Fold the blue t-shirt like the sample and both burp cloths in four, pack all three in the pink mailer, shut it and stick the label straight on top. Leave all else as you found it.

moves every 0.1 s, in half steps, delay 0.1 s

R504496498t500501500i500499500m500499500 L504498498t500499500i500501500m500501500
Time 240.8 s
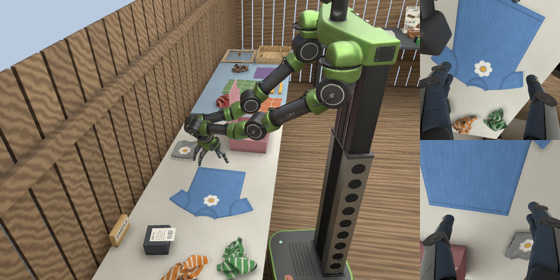C535 R476799629500600500400500500126t500425646i512574647m488574647e540713629 L486783596500600500600500500126t500575645i512426647m488426647e542704555

R504496498500504500500 L501498494500496500500
R503496499500512500500 L499496490500490500500
R502496501500524500500t500502501i500498501m500498501 L495496485500482500500t500497501i500502501m500502501
R503496502500536500500t500507503i500494502m500494502 L491496480500474500500t500492503i500506502m500506502
R503494502500544500500t500504501i500497501m500497501 L488496477500468500500t500496501i500503501m500503501
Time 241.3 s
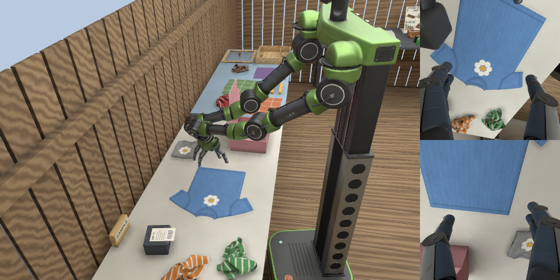C535 R476799629500600500400500508126t500427646i512572647m488572647e540713630 L485783594500600500600500506126t500573646i512428647m488428647e541705553

R505494503500548500500t500512503i500491502m500491502 L488496474500464500500t500488503i500509502m500509502
R504490505500548500500t500500498i500499499m500499499 L486496473502464501500t500501499i500498499m500498499
R505490503500548500500t500499500i500500499m500500499 L486496473502464501500t500495501i500504501m500504501
R505490503500548500500t500506501i500495501m500495501 L485496475500464500500t500503497i500499498m500499498
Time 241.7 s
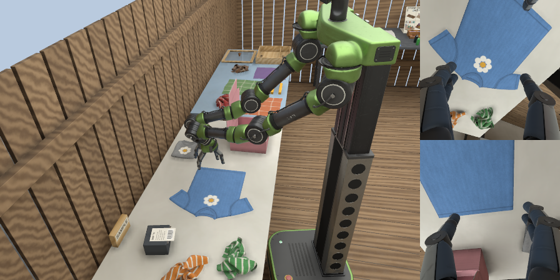C535 R476798630500600500406500535114t500434648i512566648m488566648e542715632 L483783591500600500597500526116t500566648i512433648m488433648e542708549

R505490503500548500500t500499499i500502499m500502499 L485496475500462500500t500501498
R504488505500548500500t500506501i500496501m500496501 L487494476500462500500t500501498i500500498m500500498
R504490505500550500500t500496497i500501498m500501498 L485496475500462500500t500499500i500501500m500501500
R502490504499550502500t500499498i500499499m500499499 L487496476500464500500t500490502i500508502m500508502
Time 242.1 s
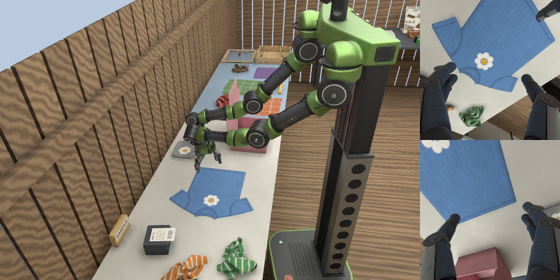C535 R476797631501600500417500556112t500436648i512565648m488565648e545717634 L480782587500600500590500544115t500566646i512434647m488434647e542710546

R504490505499548502500t500499498i500500499m500500499 L486496477500464500500t500497500i500504500m500504500
R503490502500548500500t500502499i500498499m500498499 L484494476499464502500t500498499
R502488504500548500500t500504499i500497499m500497499 L484496476502464501500t500503499i500498499m500498499
R502488504500548500500t500504500i500497500m500497500 L487496476502464501500t500493501i500505501m500505501
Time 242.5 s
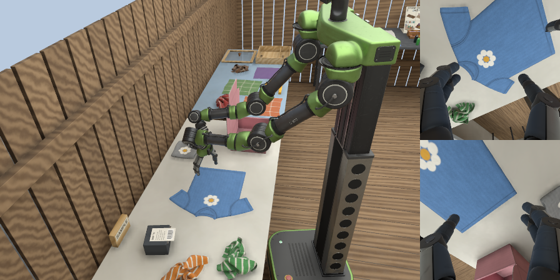C535 R476796632500600500439500579109t500437646i512562647m488562647e550721635 L477782583500600500577500564106t500561646i512439647m488439647e544712541

R504488505500548500500t500504501i500497501m500497501 L487496476500464500500t500497500i500503500m500503500
R504488505500548500500t500512501i500491501m500491501 L486494477500462500500t500498499
R504488505500548500500t500503500i500498500m500498500 L485496479500462500500t500499499i500502499m500502499
R502488504500550500500t500509500i500494500m500494500 L485496479500460500500t500498499i500503499m500503499
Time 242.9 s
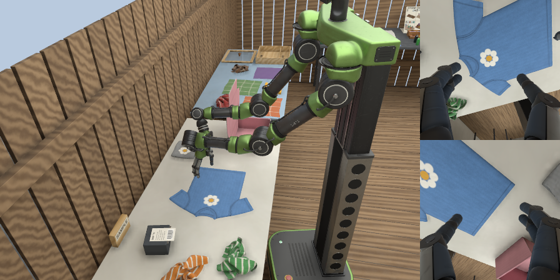C535 R476794633501600500463500593094t500445646i512556648m488556648e555725636 L474781580501600500562500579100t500558646i512442647m488442647e545715538

R501488505501550503500t500499499i500499499m500499499 L486496477500458500500t500499500i500499500m500499500
R501488505502548501500t500500499i500497499m500497499 L485494479499456502500t500491501i500506501m500506501
R501486505500548500500t500503500i500499500m500499500 L486496477501454503500t500496500i500504500m500504500
R502486504500548500500t500512500i500493500m500493500 L485494479502454501500t500496500
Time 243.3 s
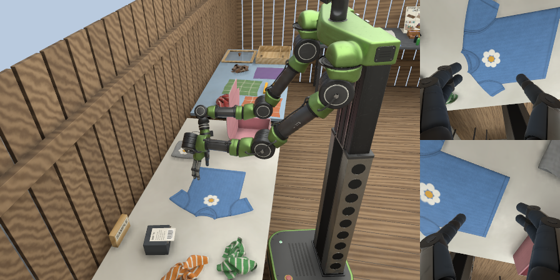C535 R476792634500600500491500600089t500447646i512553647m488553647e560728637 L471781576500600500541500591091t500553646i512445647m488445647e547717535

R501484505499548502500t500503500i500497500m500497500 L485494479502454501500t500499499i500503499m500503499
R504484505499548502500t500509500i500491500m500491500 L485494479500454500500t500498500i500504500m500504500
R503484507500548500500t500499500i500499500m500500499 L485496479500454500500t500497500i500503500m500503500
R503484507500548500500t500501500i500499500m500499500 L484494481500454500500t500488499i500508500m500508500
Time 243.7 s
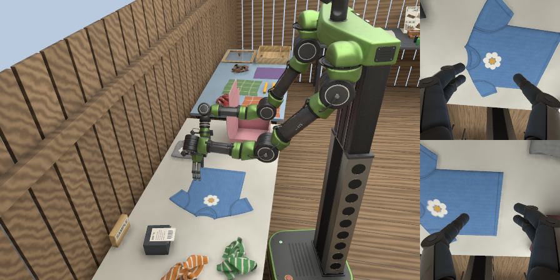C535 R476790635500600500519500598074t500456646i512547647m488547647e566731636 L468780573500600500516500599083t500550646i512450647m488450647e549720533

R501482505502548501500i500499500m500499500 L485496482500454500500t500498500i500502500m500502500
R501482505502550501500t500502500 L484494481499454502500t500491500i500508500m500508500
R501482505502550501500t500507499i500495500m500494500 L485494479499454502500t500499500i500501500m500501500
R501482505500548500500t500500499i500500499m500499500 L485494479499454502500
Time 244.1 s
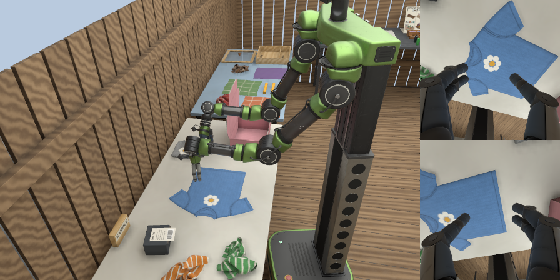C535 R476788636500600500542500591074t500455646i512546647m488546647e569732636 L466780570501600500492500600072t500544646i512455647m488455647e551721532

R501482505500548500500t500508499i500493500m500493500 L486496480500454500500t500499500i500501500m500501500
R500480507500548500500t500501500i500496500m500496500 L485494482500454500500t500497500i500502500m500502500
R500480507500548500500t500506500i500496500m500496500 L483494482500454500500t500490499i500508500m500508500
R500480507501548503500t500512499i500491499m500491499 L483494482501454503500t500498500i500505500m500505500
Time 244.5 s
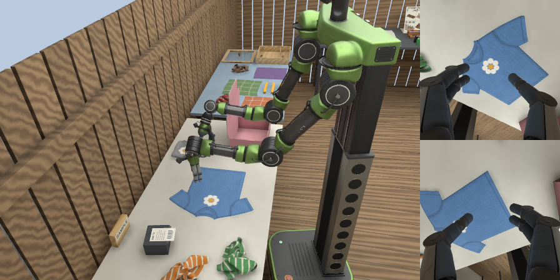C535 R476785637501600500568500573062t500461645i512541647m488540647e573734635 L462779567501600500463500593066t500540645i512457647m488457647e553723530

R502478508501548503500t500502500i500498500m500498500 L483494482501454503500t500499500i500501500m500501500
R503480507502548501500t500507499i500493499m500493499 L485494482499454502500t500493499i500505499m500505499
R502478508500550500500t500497501i500499501m500499501 L485494482500454500500t500498500i500504500m500504500
R500478507500550500500t500500501i500499500m500499500 L485494482500454500500t500499500i500505500m500505500
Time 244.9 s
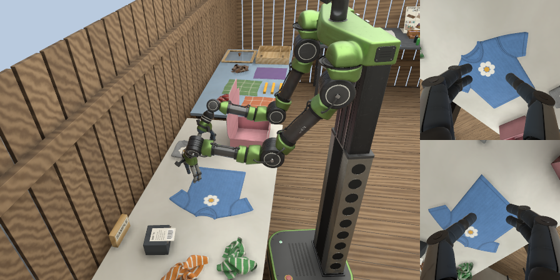C535 R476782639500600500586500552049t500469645i512535646m488535646e577735633 L459778564500600500440500580054t500534645i512463646m488463646e555724530

R500478507500548500500t500498501i500500501m500500501 L483494482500454500500t500497500
R501480505500542500500t500502500i500498500m500498500 L486494484499458502500t500491499i500505499m500505499
R501482505500536500500t500505499i500496500m500496500 L488494488499466502500t500498500i500502500m500502500
R502488504502524501500t500501500i500499500m500499500 L494496491499478502500t500503500
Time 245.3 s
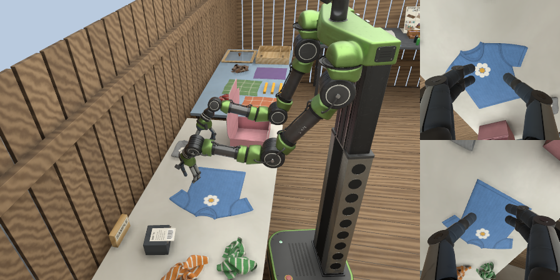C535 R476778640500600499596500527049t500468645i512534647m488534647e578736633 L456778561500600500422500562044t500529645i512468646m488468646e555724530

R502492501502514501500t500498500i500499500m500499500 L498498496500488500500t500505501
L501498498
hold
hold
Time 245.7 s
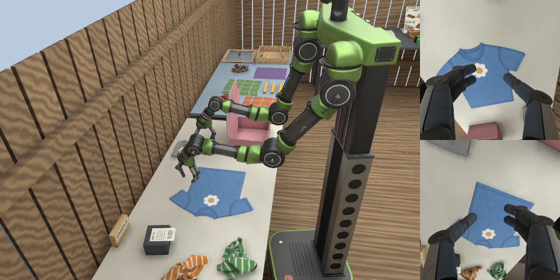C535 R476777641500600500598500519048t500467645i512533647m488532647e578736632 L456777561500600500417500556048t500533645i512468646m488468646e555724530

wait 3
R505496499 L505496496
hold
hold
L503498499
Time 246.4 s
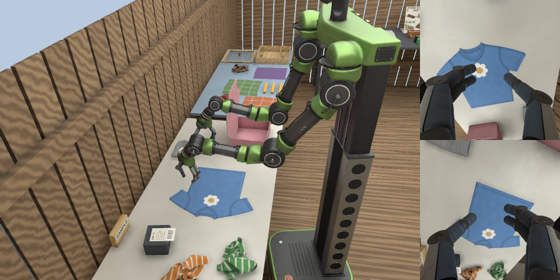C535 R476777641500600500598500519048t500467645i512533647m488532647e578736632 L456777560500600500417500556049t500533646i512468646m488468646e555724530

hold
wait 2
R501502498 L503502499
R501510498e496510500 L503510499e497510501
R503524499e496526500 L504524498e497524501
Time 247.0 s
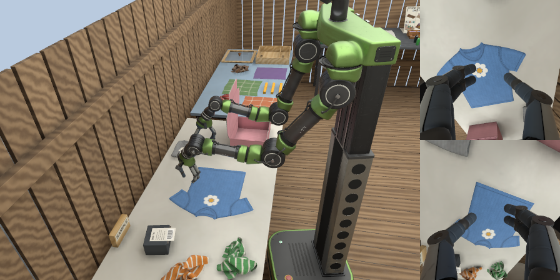C535 R476778640500600500598500519048t500467645i512533647m488532647e578736632 L456778560500600500417500556049t500533646i512468646m488468646e555724530

R504540498e496542500 L504540498e497540501
R503552499e497550501 L501552498e497548501
R501564498e497554501 L501564498e497552501
R501562498e497554501 L501562498e497552501
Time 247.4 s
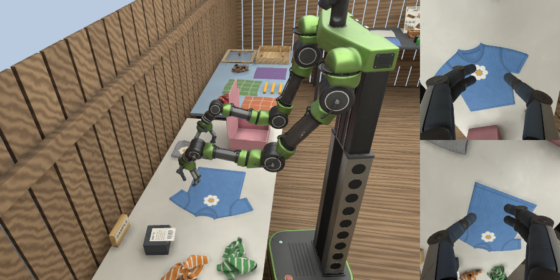C535 R476786640500600500598500519048t500467645i512533647m488532647e578744632 L456786560500600500417500556049t500533646i512468646m488468646e555732530

R503558499e497554501 L503558499e497552501
R503552499e497554501 L503552499e497552501
R503552499e497554501 L503552499e497552501
R503552499e496554500 L503552499e497552501
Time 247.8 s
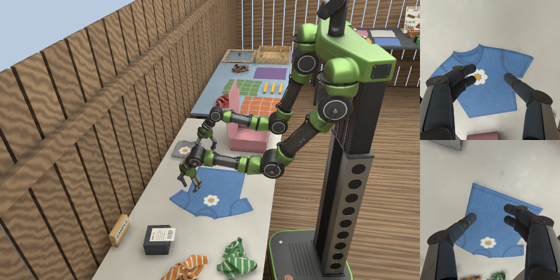C535 R476796640500600500598500519048t500467645i512533647m488532647e579753632 L456796560500600500417500556049t500533646i512468646m488468646e555741530

R501554498e496554500 L503554499e497552501
R501554498e496554500 L503554499e497552501
R501552498e496554500 L503552499e497552501
R503552499e496554500 L501552498e497552501
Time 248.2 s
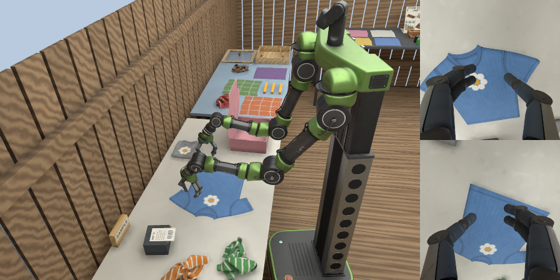C535 R476804640500600500598500519048t500467645i512533647m488532647e579760632 L456804560500600500417500556049t500533646i512468646m488468646e555748530

R503552499e496554500 L501552498e497552501
R503552499e497554501 L501552498e496552500
R503550499e496554500 L503552499e497552501
R503548499e495552501 L503548499e497552501
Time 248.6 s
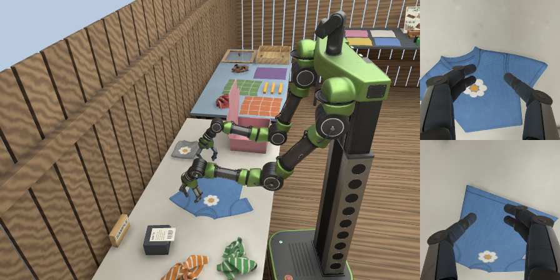C535 R476814640500600500598500519048t500467645i512533647m488532647e579771632 L456814560500600500417500556049t500533646i512468646m488468646e555759530

R501540498e495552501 L503540499e497552501
R501528498e493540500 L503526499e497538501
hold
hold
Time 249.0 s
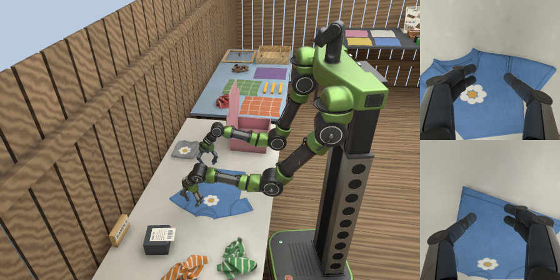C535 R476819640500600500598500519048t500467645i512533647m488532647e578778632 L456819560500600500417500556049t500533646i512468646m488468646e555767530

R503500499
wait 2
R501506498500502500500 L501508498
R500514496500504500500 L501516498
R501526494500506500500 L501528498
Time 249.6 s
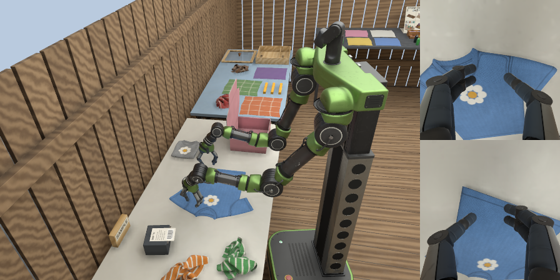C535 R476820640500600500598500518048t500467645i512533647m488532647e578778632 L456820560500600500417500556049t500533646i512468646m488468646e555767530

R500536493500508500500 L499536497
R500542493500508500500 L498540499
R498544492500510500500 L498542499
R500536493 L500536500
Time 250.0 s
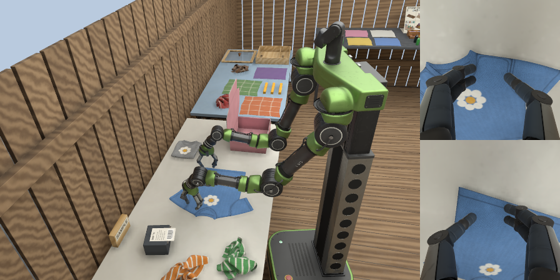C535 R476826639500600500599500514048t500467645i512533647m488532647e579778632 L456826560500600500417500556049t500533646i512468646m488468646e554766530

R499528495500506500500 L501528498
R502516497500504500500 L503516499
R501508498
L503502499
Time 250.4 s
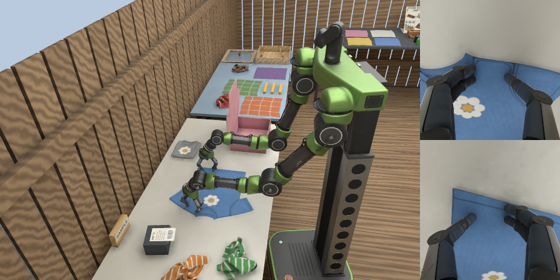C535 R475831639501600500599499511048t500467645i512533647m488532647e579778631 L455831560500600500417500556049t500533646i512468646m488468646e554766530

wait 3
Ri500499500
L501500498
hold
hold
R501504498 L500504500
R501508498 L500508500
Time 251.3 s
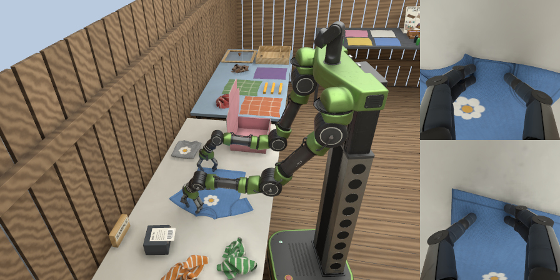C535 R475831639501600500599499510048t500467645i512532647m488532647e579778631 L455831560500600500417500556048t500533646i512468646m488468646e554766530

hold
L503508499
hold
Li500501501
hold
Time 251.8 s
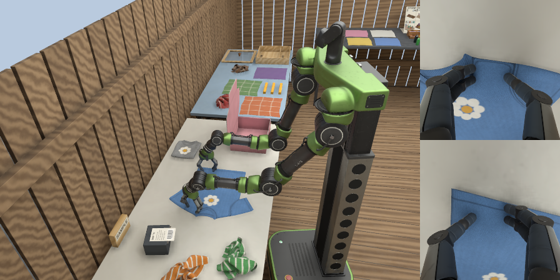C535 R475831639501600500599499510048t500467645i512532646m488532647e578778631 L455831560500600500417500556048t500533645i512468647m488468647e553765531

Rt500499501 Lm500501501
Rt500503500i500497500m500497500 Lt500497500i500503500m500502500
Rt500510498i500492499m500492499 Lt500490498i500508499m500508499
Rt500516496i500487498m500487498 Lt500483495i500513497m500513497
Rt500514497i500488498m500488498 Lt500484496i500513498m500513498
Rt500510498i500491499m500491499 Lt500489497i500510498m500510498
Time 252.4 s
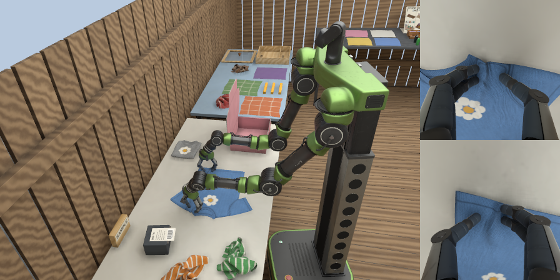C535 R475831638501600500599499510024t500481642i512522645m488522645e578778631 L455832560500600500417500556024t500519642i512478644m488478644e553765531

Rt500503500 Lt500497500i500505500m500505500
Rt500500501i500498501m500498501 Lt500501502i500501501m500501501
Rt500495502i500503501m500503501 Lt500505503i500497502m500497502
Rt500491503i500506502m500506502 Lt500509503i500493502m500494502
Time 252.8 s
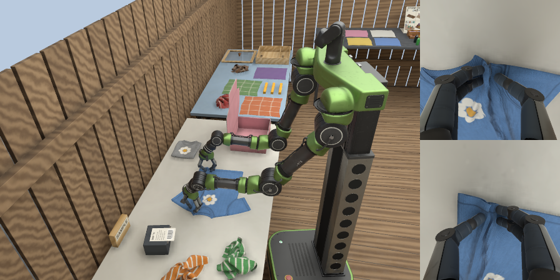C535 R475831638501600500599499510018t500483643i512518645m488518645e579778631 L455831560500600500417500556018t500517643i512482644m488482645e553765530

Rt500491503i500507502m500507502 Lt500510502i500492502m500493502
Rt500491502i500508502m500508502 Lt500510502i500492502m500492502
Rt500493502i500507502 Lt500508502i500493502m500493502
Rt500494501i500506501m500506501 Lt500506502i500494502m500494502
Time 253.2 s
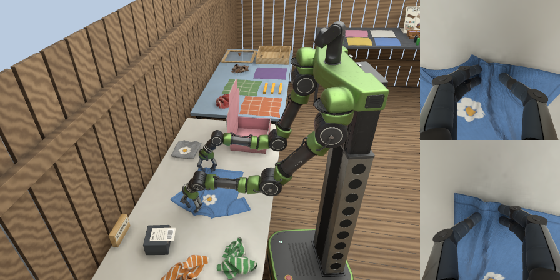C535 R475831638500600500599500510032t500475645i512524646m488524646e579778631 L455831560500600500417500556033t500526645i512476646m488476646e553765530

Rt500495501i500505501
Rt500502500i500499500m500498500 Lt500498500i500501500m500501500
R502506501500500500500t500510498i500493499m500492499 Lt500490497i500507498m500507498
Rt500517495i500487497m500487497 Lt500483494i500512496m500513496
R503506499t500519493i500485496m500485496 Lt500483495i500513497m500513497
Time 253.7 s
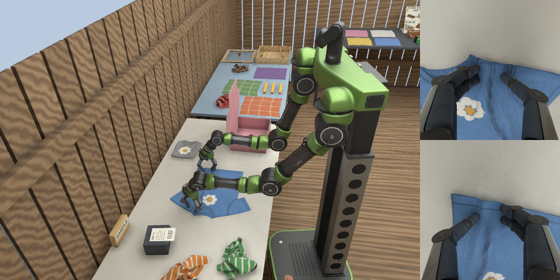C535 R475831639500600500599500510027t500478645i512522646m488522646e579778631 L455831560500600500417500556027t500522644i512478645m488478645e553765530

Rt500510497i500491498m500491498 Lt500491498i500507499m500508499
Rt500502500i500497500m500497500 Lt500499501i500502501m500502501
Rt500497502i500501501m500501501 Lt500503502i500499502
Rt500494503i500504502m500504502 Lt500506503i500496502m500496502
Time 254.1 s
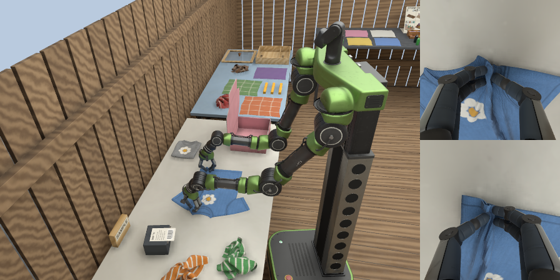C535 R475832638500600500599500510005t500490641i512512643m488512644e579778631 L455832560500600500417500556007t500512642i512487644m488488644e553766530

Rt500490504i500508503m500508503 Lt500509503i500493502m500493502
Rt500490504i500509503m500509503 Lt500509503i500492503m500492503
Rt500491503i500509503m500509503 Lt500509503i500492503m500492503
Rt500492502i500507502m500507502 Lt500507502i500493502m500493502
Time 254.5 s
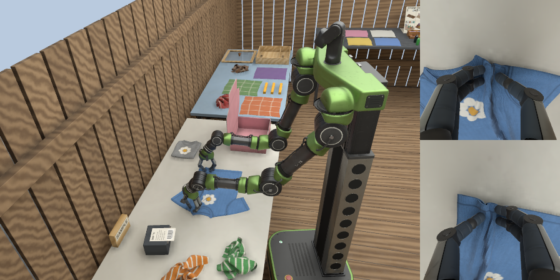C535 R475831638500600500599500510020t500481645i512518646m488518646e579778631 L455831560500600500417500556020t500520645i512482646m488482646e553765530

Rt500496501i500503501m500503501 Lt500502501i500498501m500497501
Rt500499501 Lm500499500
Rt500505499i500497500m500497500 Lt500496499i500503500m500503500
Rt500509497i500494498m500493498 Lt500491497i500506498m500507498
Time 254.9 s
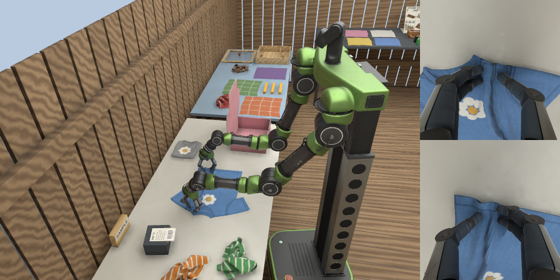C535 R475831638500600500599500510023t500479646i512520646m488520647e579778631 L455831560500600500417500556023t500521645i512481646m488481646e553765530

Rt500511496i500492498m500491498 Lt500489496i500508498m500508498
Rt500507498m500494499 Lt500493498i500505499
Rt500508497i500494498m500494498 Lt500492497i500507498m500507498
Rt500505499i500495499 Lt500495498i500505499
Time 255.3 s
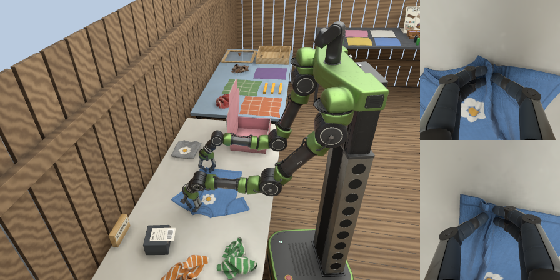C535 R475832638500600500599500510005t500490642i512512644m488512644e579778631 L455832560500600500417500556005t500510642i512489644m488489644e553766530

Rt500509497i500493498m500492498 Lt500490496i500508498m500509497
Lm500507498
Rt500513494i500489496m500488496 Lt500487494i500511496m500511496
Rt500513494i500488496 Lm500511496
Rt500515492i500487495m500487494 Lt500486493i500512495m500512495
Ri500487495m500486494 Li500512495m500512495
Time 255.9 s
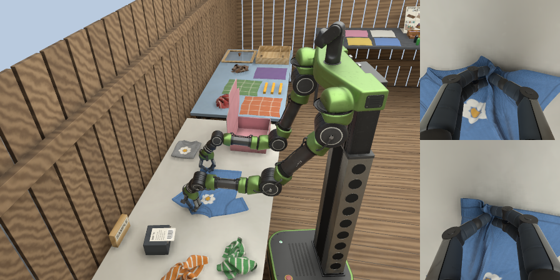C535 R475832638500600500599500510000t500493642i512508644m488509644e579778631 L455832560500600500417500556000t500506641i512492644m488493644e554766530

Rt500516492
Lm500513495
Ri500487494 Lt500486493i500513495
hold
Rm500486494
Lm500513494
Lt500485492
hold
R502500501 L501500498
R500492500 L501492498
R500482500501500503500 L501482498501500503500i500513494
R500464500i500486494 L501466498
R503452499501498505500 L503452499501500505500
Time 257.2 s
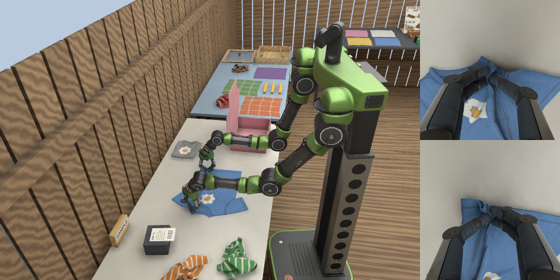C535 R475830639500600500599500510000t500493642i512508644m488508644e579779631 L455830560500600500417500556000t500506641i512492644m488493644e554766530

R503442499503498507500 L503442499501500505500
R503440499503498507500t500517491m500485493 L502440501501500505500
R500440500501498505500 L500440500501500505500
R500440500501498505500 L500440500501500505500
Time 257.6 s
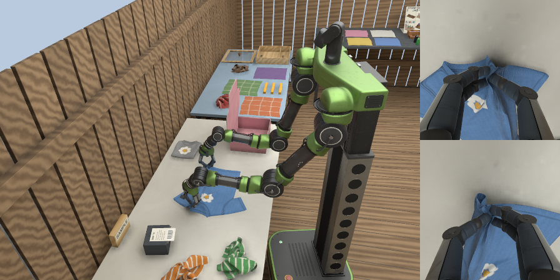C535 R475821639496600501599504511000t500493642i512508644m488508644e580779631 L455821560497600501417497556000t500506641i512492644m488493644e556767530

R500440500501496505500 L501440498501500505500
R500442500501496505500 L501442498501500505500
R501450498501498505500 L501450498501500505500
R501460498 L501460498
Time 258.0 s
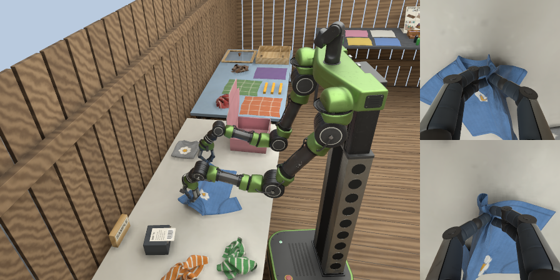C535 R475812639493600502599507513000t500493642i512508644m488508644e579779631 L455812560493600502418493556000t500506641i512492644m488493644e557768530

R503476499 L500476500501500503500
L500486500
hold
hold
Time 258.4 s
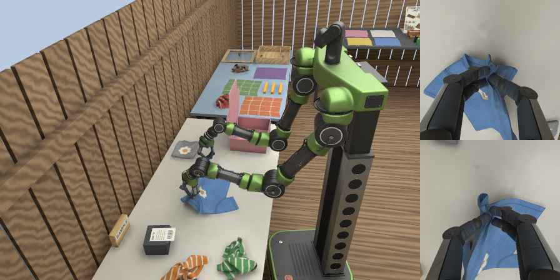C535 R475808639492600502599508513000t500493642i512508644m488508644e579779631 L455808560492600502418492556000t500506641i512492644m488493644e557768530

L503498499
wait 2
R500486500502498501500 L501488498501500503500
R497472501502498504500 L498472499
R493450500501498505500 L495452501501500505500
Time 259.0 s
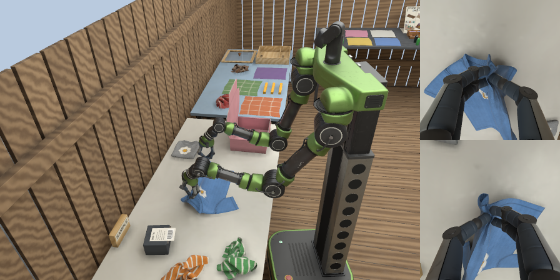C535 R475807639492600502599508514000t500493642i512508644m488508644e579778631 L454807560491600502418492556000t500506641i512492644m488493644e557768530

R490436501502500508500 L490438501503500507500
R488428504502500508500 L489428503502500508500
R488424504502500508500 L487426502502500508500
R488424504502498508500 L486424503502500508500
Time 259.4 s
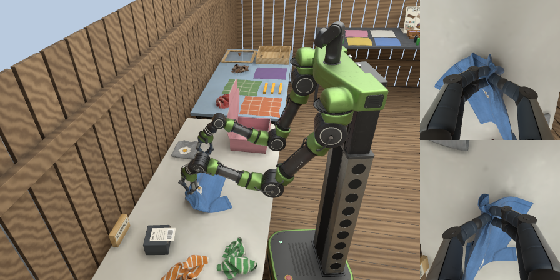C535 R472797639487599503598512514000t500493642i512508644m488508644e576777632 L453797561488599503418488556000t500506641i512492644m488493644e555767530

R485424505502498508500 L485424502502500508500
R485424505502498508500 L485422502502500508500
R484424504502500508500 L485424502502500508500
R484424504504498509500 L484424504504500509500
